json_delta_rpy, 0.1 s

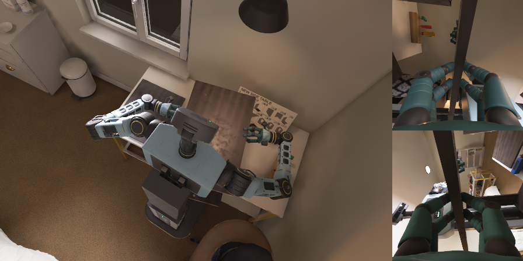R 396 -169 1206, -41 91 0, -9 -3 -100, 7, tips 19 -13 131, 19 11 130, -19 15 131, -19 -8 129. L 301 158 1205, 16 -99 1, 7 3 100, 7, tips 18 13 131, 19 -10 129, -19 -14 131, -19 9 130. Base. Camera -253 -136 2448, 38 14 -91, 52 -85 8

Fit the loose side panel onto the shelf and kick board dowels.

{"right": {"position": {"x": 1.6, "y": 0.4, "z": -2.8}, "grip": 0.00}, "left": {"position": {"x": -0.2, "y": 0.3, "z": -4.3}, "rotation": {"roll": -0.1, "pitch": 0.6, "yaw": 0.2}, "grip": 0.00}}
